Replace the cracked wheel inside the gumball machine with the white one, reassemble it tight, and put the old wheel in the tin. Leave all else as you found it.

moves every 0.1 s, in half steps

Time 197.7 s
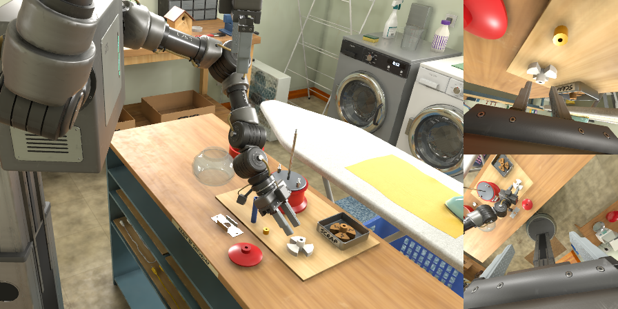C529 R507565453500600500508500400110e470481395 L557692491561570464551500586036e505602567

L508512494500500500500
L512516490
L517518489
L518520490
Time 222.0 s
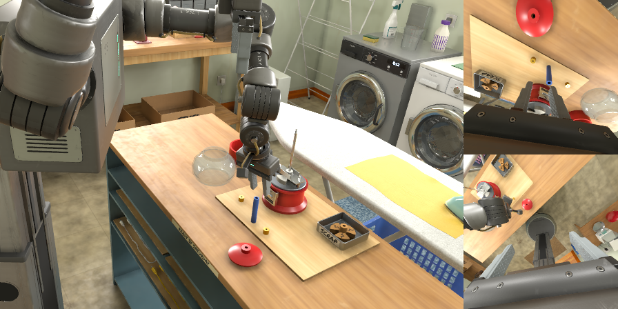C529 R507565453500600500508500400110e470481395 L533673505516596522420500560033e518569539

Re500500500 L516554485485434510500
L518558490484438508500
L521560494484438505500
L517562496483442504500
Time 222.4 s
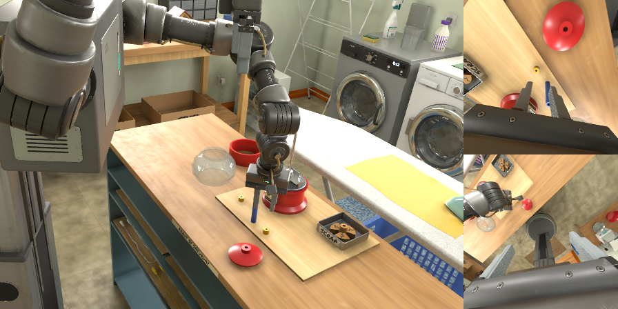C529 R507565453500600500508500400110e470481395 L537686503502599515401500516033e518580539

L517552496484448500497
L515540496489458499500
L510532497492468499500
L507520497493478498500
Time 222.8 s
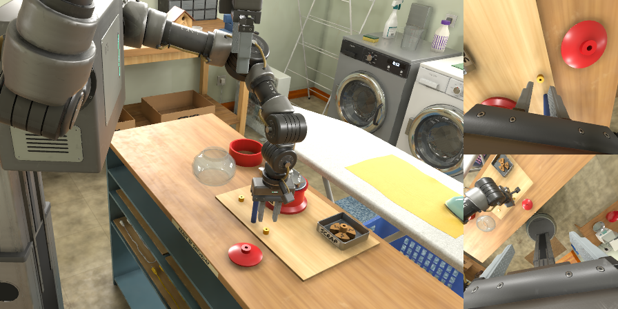C529 R507565453500600500508500400110e470481395 L540694503499600506401500487030e516590541

L504512499496488498500
hold
hold
hold
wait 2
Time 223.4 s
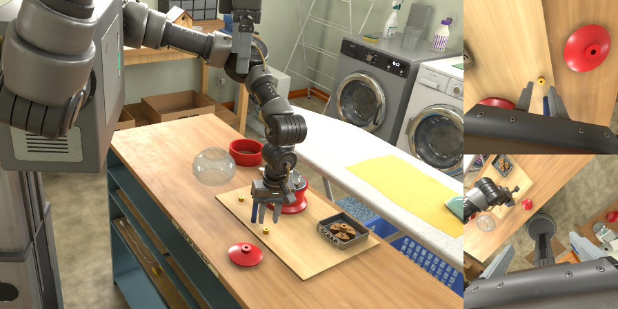C529 R507565453500600500508500400110e470481395 L540695503499600505401500484030e515591542

L499504498
L499510498
L499520498
L500526500
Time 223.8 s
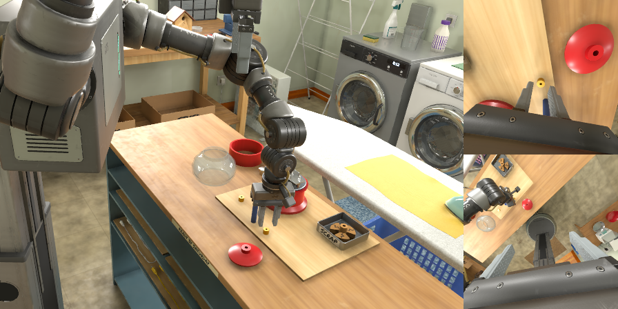C529 R507565453500600500508500400110e470481395 L540698502499600505401500484030e515593542

L500530500
L500528500
L498522501
L500514500
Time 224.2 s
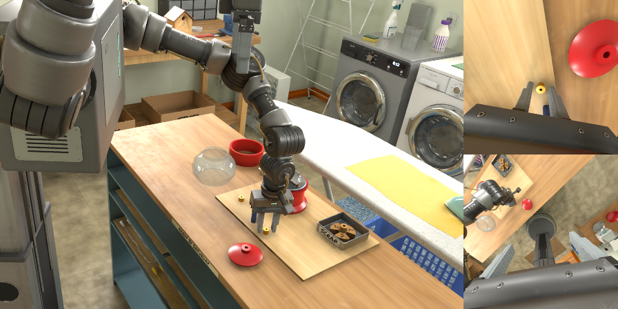C529 R507565453500600500508500400110e470481395 L540703503499600505401500484030e514597540

hold
hold
L500500500500500500482
hold
hold
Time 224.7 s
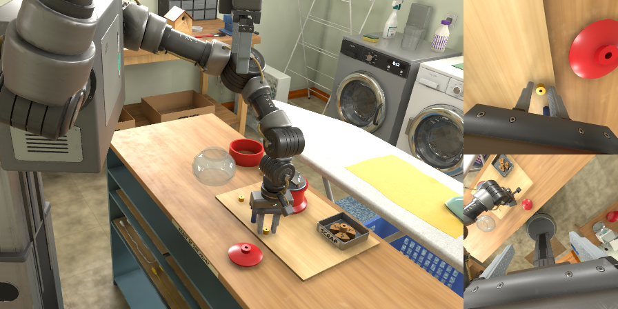C529 R507565453500600500508500400110e470481395 L540704502499600505401500484026e514598539

hold
hold
hold
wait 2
L500488500
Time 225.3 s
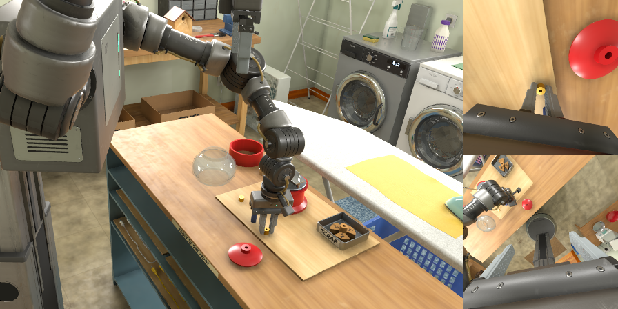C529 R507565453500600500508500400110e470481395 L540704502499600505401500484017e514598539

L500474503500498500500
L505458509500490500500
L514444517500478500500
L525432534500464500500e508454532
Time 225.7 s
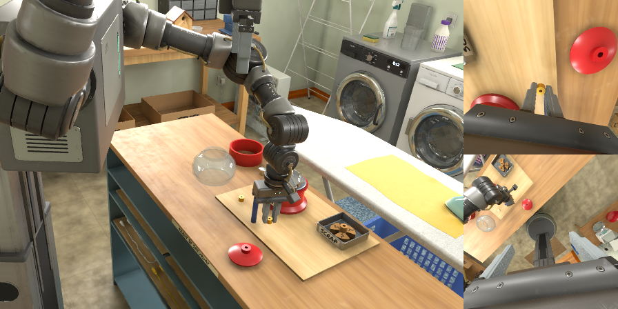C529 R507565453500600500508500400110e470481395 L542694505499600505404500473017e515593544

L534424545500452500500
L539422551498444501500
L539424551500444503500
L538434549501448502500e500452523
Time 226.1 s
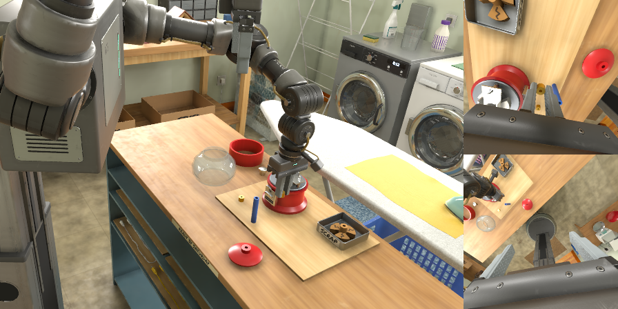C529 R507565453500600500508500400110e470481395 L550677516496600504422500437017e515583552

L537444545500452500500e503450516
L532458543500458500500e499460514
L531468542500462500500e503470507
L530482540502468499500e501486504
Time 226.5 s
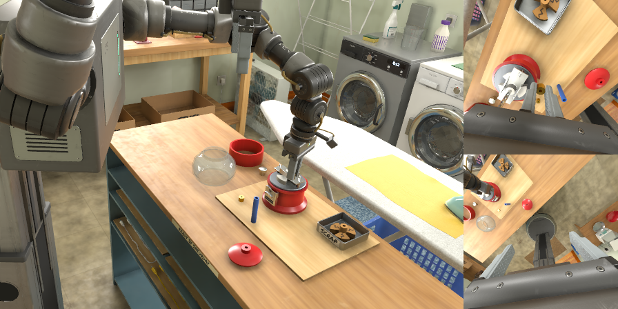C529 R507565453500600500508500400110e470481395 L557669525495600503445500417017e515574555

L529490536502474499500e500496500
L525496531500478500500
L521500526500480500500
L516500520500484500500
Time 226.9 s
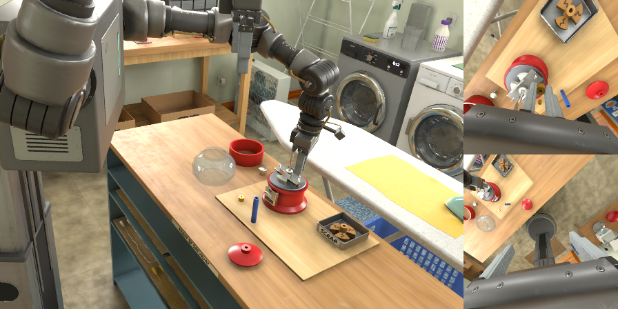C529 R507565453500600500508500400110e470481395 L562668532495600502459500409017e515574555

L513500516500488500500
L507500512502492499500
L503500507502496499500
L503498503500498500500
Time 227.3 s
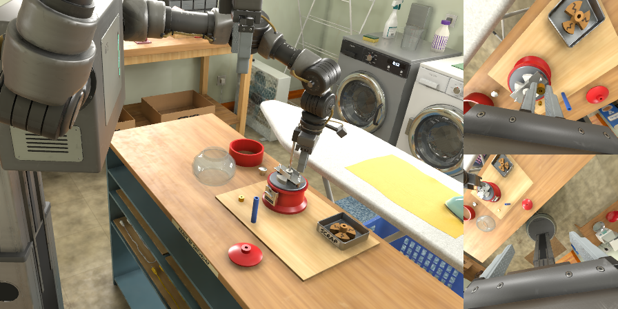C529 R507565453500600500508500400110e470481395 L564668534495600502464500407017e516575554

hold
L500500500
hold
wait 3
L500510500
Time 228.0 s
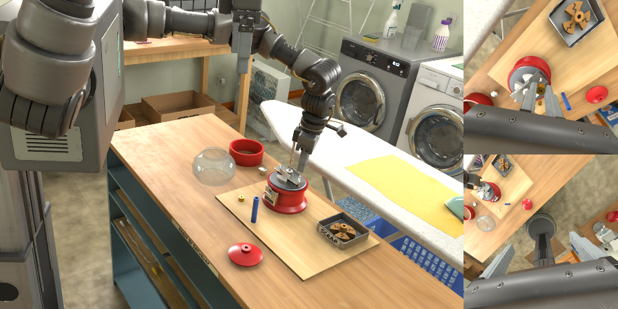C529 R507565453500600500508500400110e470481395 L564668534495600502464500407017e516575554

L500520500
L500528500
L501530502
L500528500
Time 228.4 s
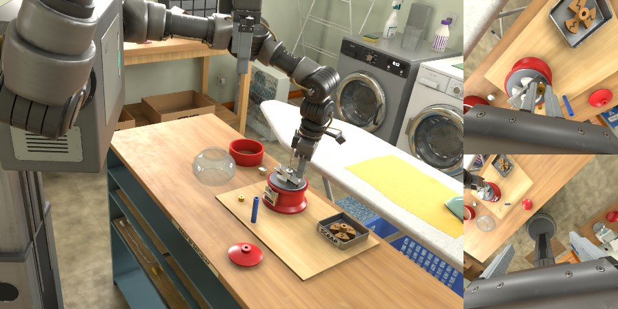C529 R507565453500600500508500400110e470481395 L564675534495600502464500407017e516579552

L500520500
L500514500
L500510500
hold
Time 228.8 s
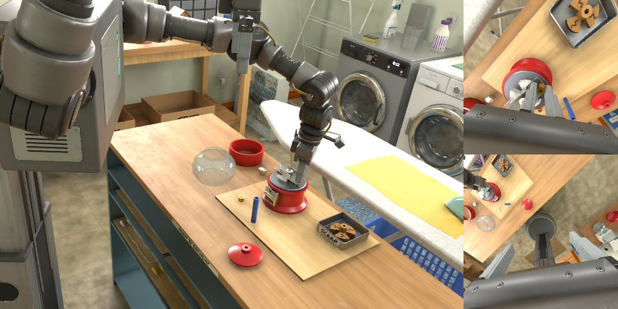C529 R507565452500600500508500400110e470481395 L564677534495600502464500407017e516581551

hold
L500502500500540500500
L500500500500578500500
L500500500500596500500e502472499
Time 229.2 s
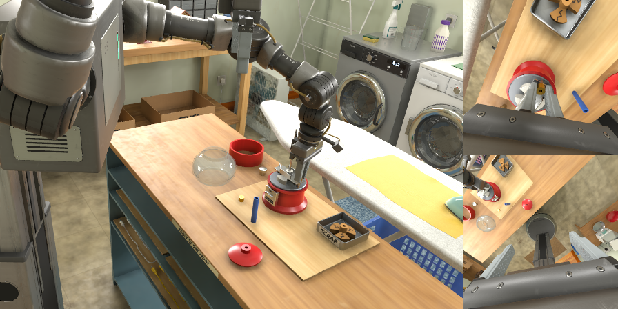C529 R507565453500600500508500400110e470481395 L564677534496600503433500426017e516580551

L498500501500596500500
L498500501500594500500e499482506
L498500501500594500500e502494509
L500500503500596500500e499496511
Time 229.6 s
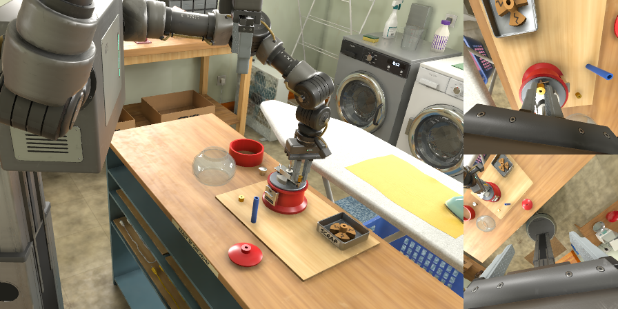C529 R507565452500600500508500400110e470481395 L564677534499600505401500488017e516576552

L500498503500588500500e499498511
L501498502500554500500
L501498502500522500500
hold
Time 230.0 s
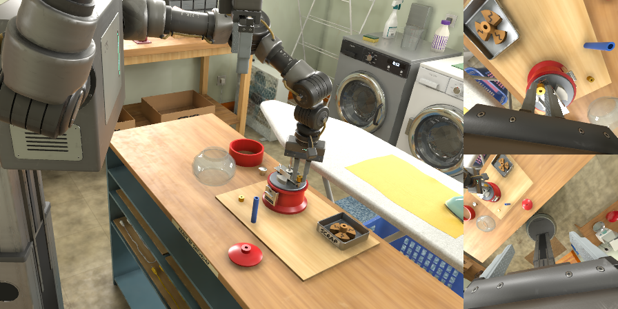C529 R507565453500600500508500400110e470480395 L564677534501600505403500522017e516575553

hold
L501498502500454500510
L501498502500408500504
L501498502501390502500
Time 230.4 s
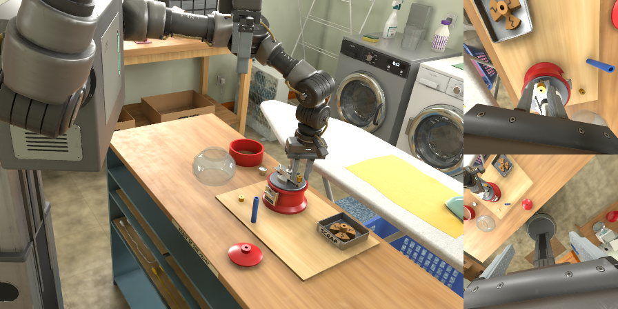C529 R507565453500600500508500400110e470480395 L564677534499600505402500480022e515577553

L499502498501388502500
L499500498500388500500
L499500498500390500500
L498500501500392500500e503510500
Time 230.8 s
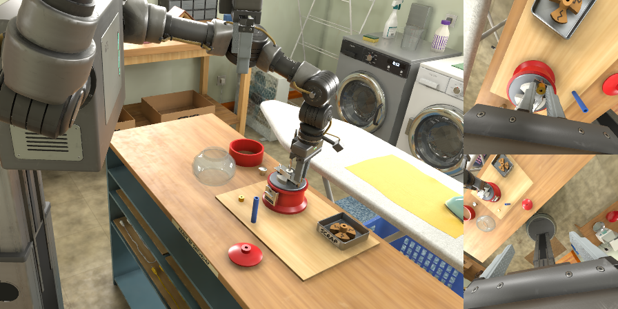C529 R507565453500600500508500400110e470480395 L564677534495600502448500414021e515583552

L500500500500406500491
L500500500500480500500e504490499
L500498500500562500500
L500498500500602500500
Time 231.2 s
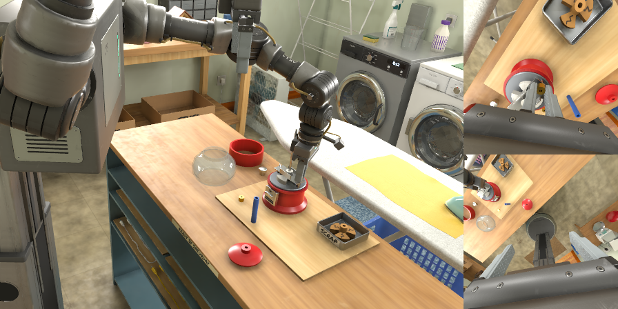C529 R507565453500600500508500400110e470481395 L564677534495600503446500416016e515582552

L500498500500610500500
L500498500500612500500
L500498500500610500500
L500498500500610500500
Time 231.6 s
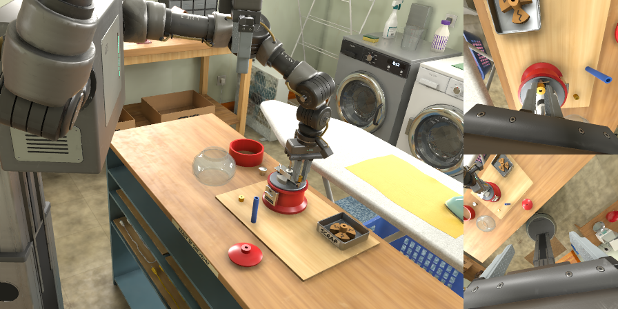C529 R507565453500600500508500400110e470481395 L564677534499600505402500483016e516577552

L500498500500594500510e499488508
L500498500500520500505
L500498500500438500500
L500498500500398500500
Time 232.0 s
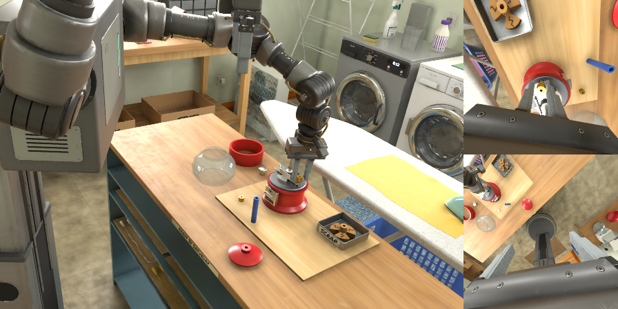C529 R507565453500600500508500400110e470481395 L564677534499600505402500480021e516578553

L499500498500390500500
L500500500500388500500
L500502500500388500500
L500500500500390500500e499510498
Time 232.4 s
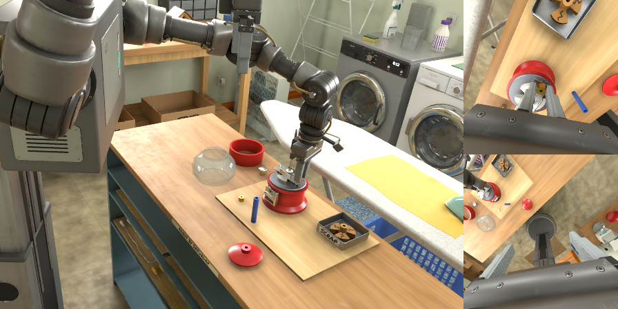C529 R507565453500600500508500400110e470481395 L564677534496600502449500414021e515584552

L497500500500406500491e500498503
L500498500500480500500
L500500500500564500500
L500500500500604500500
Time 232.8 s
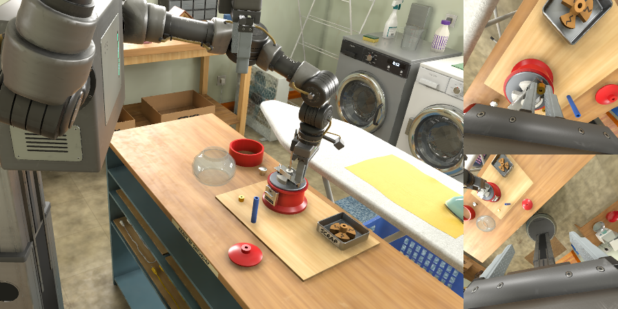C529 R507565453500600500508500400110e470481395 L564677534496600503446500416016e515582552

L500500500500610500500e503468500
L500500500500610500500
L498500501500610500500
L498500501500610500500e501482507
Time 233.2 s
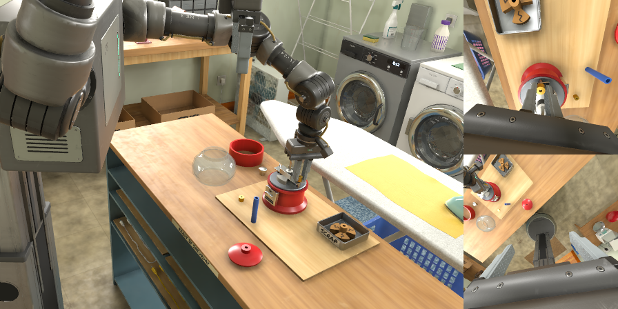C529 R507565452500600500508500400110e470481395 L564677534499600505401500483016e516576552

L500500500500596500510e499492508
L500500500500518500505
L500500500500438500500
L500500500500398500500
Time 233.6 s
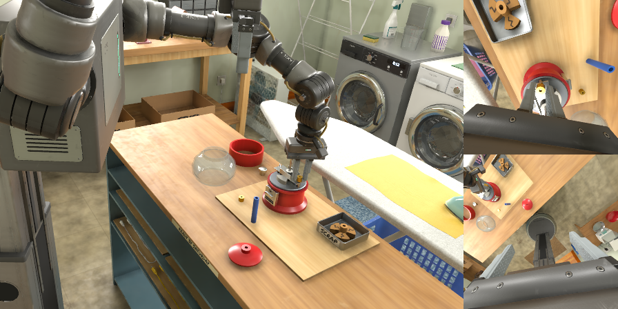C529 R507565453500600500508500400110e470481395 L564677534499600505402500480021e516577553

L500498500500388500500
L500500500501388502500
L500500500501390502500
L500500500500390500500e499514498
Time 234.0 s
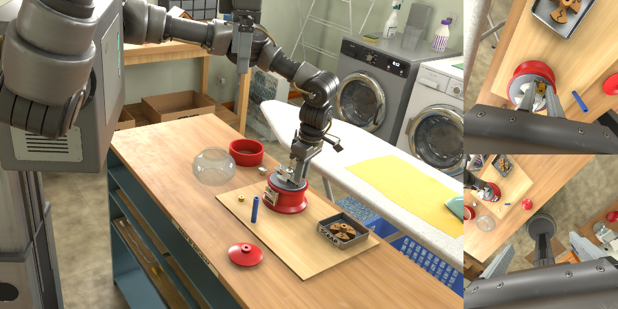C529 R507565453500600500508500400110e470481395 L564677534495600503449500414021e515583551

L498500501500404500491
L500498500500482500500
L499500498500562500500e503482497
L500500500500602500500
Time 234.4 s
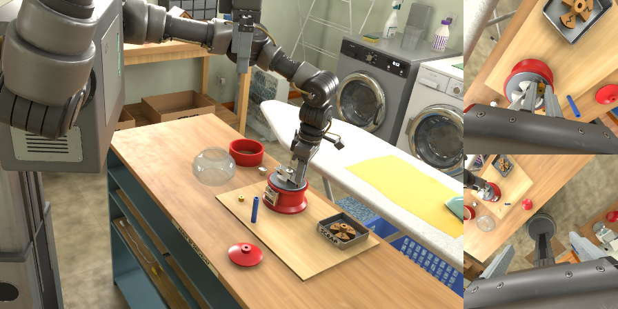C529 R507565453500600500508500400110e470481395 L564677534496600503446500416016e515582552

L500500500500610500500
L500500500500612500500
L500500500500610500500
L500500500500610500500
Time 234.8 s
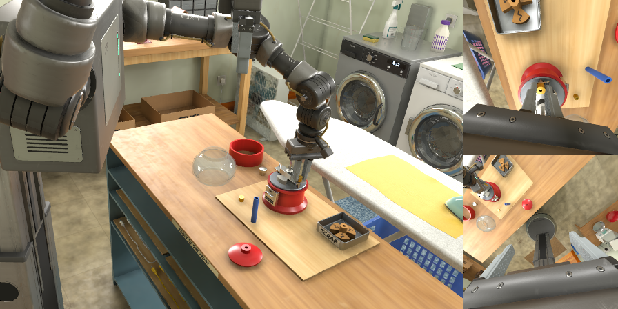C529 R507565453500600500508500400110e470481395 L564677534499600505402500483016e516577552

L500500500500596500510
L500500500500520500505
L500500500500436500500
L500500500500396500500
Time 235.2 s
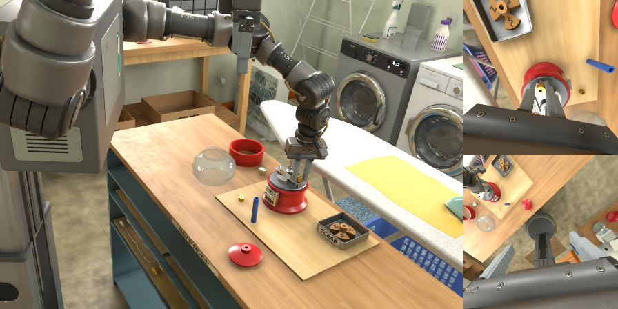C529 R507565453500600500508500400110e470481395 L564677534499600505402500480021e516577553

L500500500500390500500
L498500501500388500500
L498500501500390500500
L500500500500390500500e502514496
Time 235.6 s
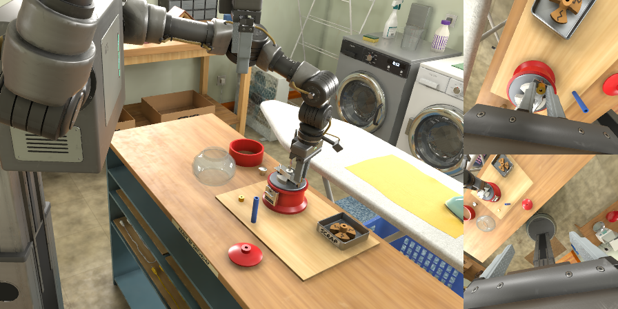C529 R507565453500600500508500400110e470481395 L564677534496600502448500414021e515583552

L500500500500404500491
L500498500500480500500
L500500500500562500500
L500500500500602500500e506472495
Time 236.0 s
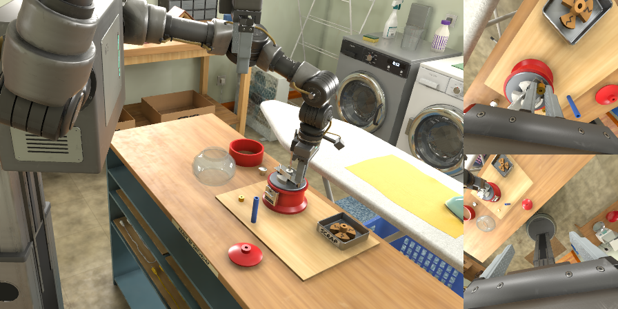C529 R507565452500600500508500400110e470481395 L564677534496600503446500416017e515583552

L500500500500610500500
L498500501500612500500
L498500501500610500500
L498500501501610502500
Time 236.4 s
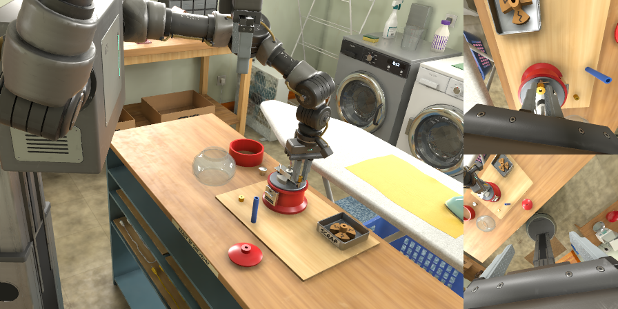C529 R507565452500600500508500400110e470481395 L564677534499600505402500483017e516577552

L498500501501602502500
L500500500500564500500
L500498500500524500500
hold
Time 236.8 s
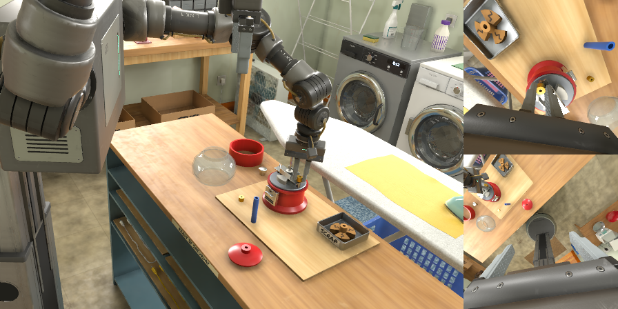C529 R507565453500600500508500400110e470481395 L564677534501600505403500522017e516574552

hold
hold
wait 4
L500496500500454500510
L500496500500408500504
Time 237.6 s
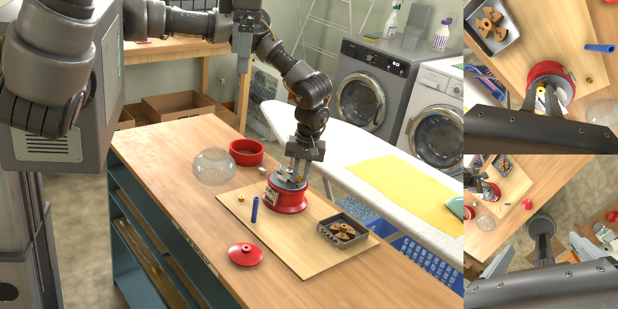C529 R507565453500600500508500400110e470481395 L564677534500600505400500509017e516575552

L500496500500390500500
L498498501500390500500
L498502501500390500500
L500502500500390500500
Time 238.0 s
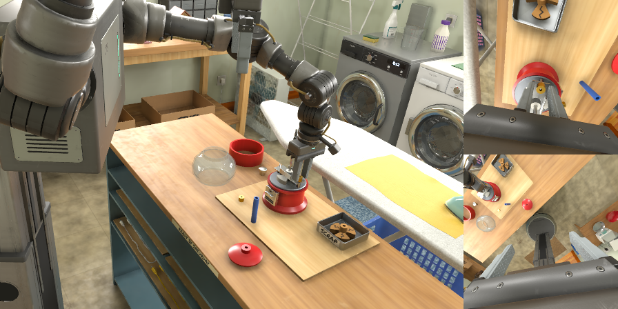C529 R507565453500600500508500400110e470481395 L564676534497600504425500434027e515581552

L499502498500390500500e497516500
L500500500500406500491
L500500500500482500500
L500500500500562500500e506482495
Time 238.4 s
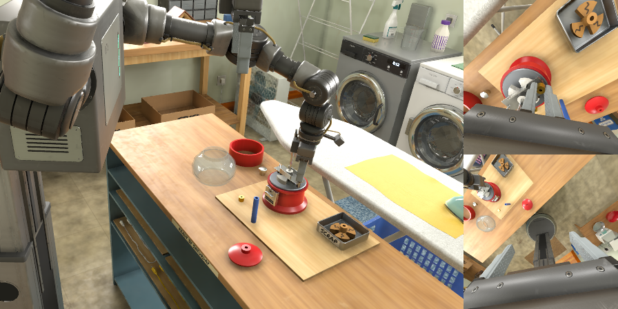C529 R507565453500600500508500400110e470481395 L564677534495600501470500405016e515583552

L500500500500602500500
L500500500500610500500
L500500500500612500500
L500500500500612500500
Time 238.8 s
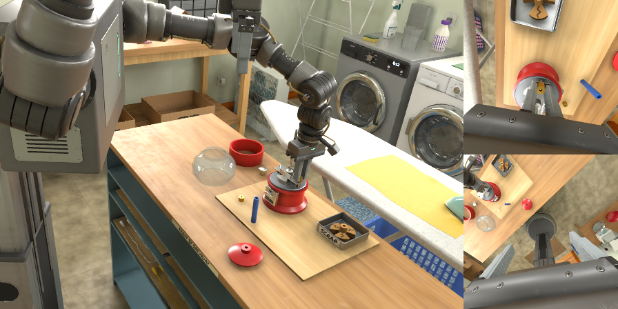C529 R507565452500600500508500400110e470481395 L564677534498600504411500454016e516578552

L500500500500610500500
L500500500500596500510e501490507
L500500500500520500505
L500498500500438500500
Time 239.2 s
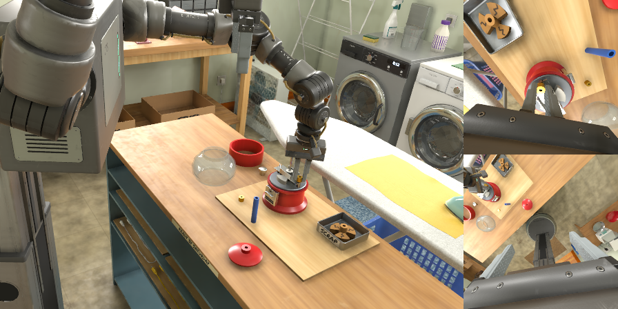C529 R507565453500600500508500400110e470481395 L564677534500600505400500507017e516576553

L500498500500396500500
L500500500500388500500
L498502501501390502500
L497500500501390502500
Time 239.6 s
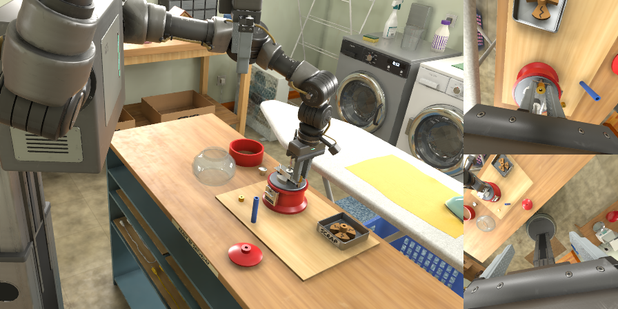C529 R507565453500600500508500400110e470481395 L564677534496600504425500434021e515582552

L500500500500390500500e499508498
L500500500500406500491
L500498500500480500500e502490499
L500498500500564500500
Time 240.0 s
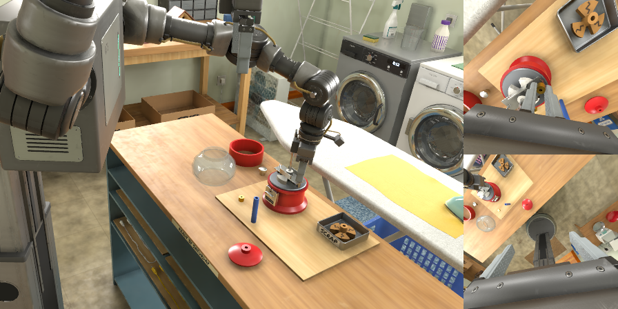C529 R507565453500600500508500400110e470481395 L564677534495600501471500404017e515583552

L500498500500604500500
L500498500500612500500
L500498500500610500500
L499498498500608500500e501466502
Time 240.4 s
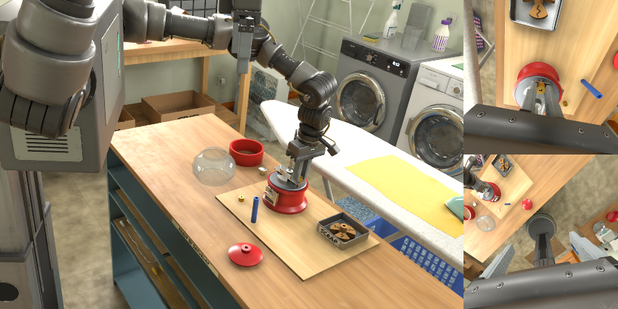C529 R507565453500600500508500400110e470481395 L564677534497600505411500454017e516578552

L499498498500610500500e498474507
L499498498500596500510
L499498498500518500505
L499498498500438500500
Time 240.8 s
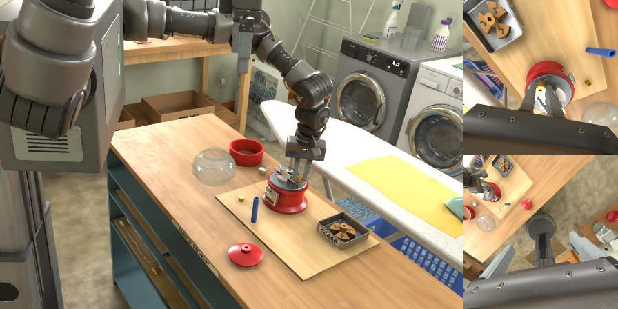C529 R507565453500600500508500400110e470481395 L564677534500600505400500507026e516575552

L500498500500396500500
L500500500500390500500
L498502501500390500500
L500500500500390500500
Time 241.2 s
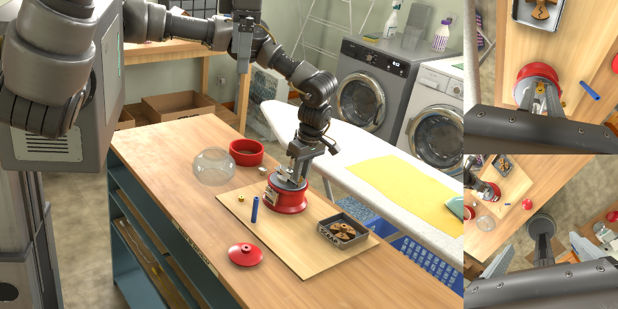C529 R507565453500600500508500400110e470481395 L564677534497600504425500434022e515581552

L500500500500388500500e500516497
L500500500500404500490
L500500500500482500500e502492499
L500500500500564500500
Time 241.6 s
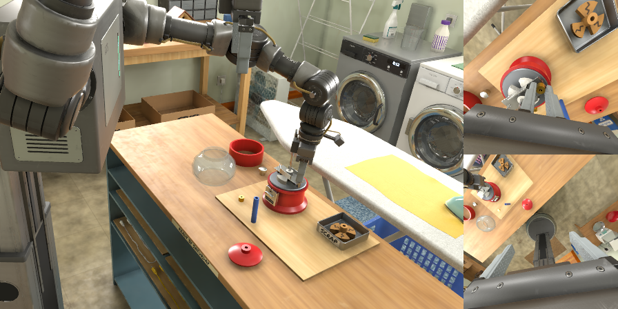C529 R507565453500600500508500400110e470481395 L564677534495600501470500404017e515583552

L500498500500604500500
L500498500500610500500
L500498500500610500500
L500498500500610500500
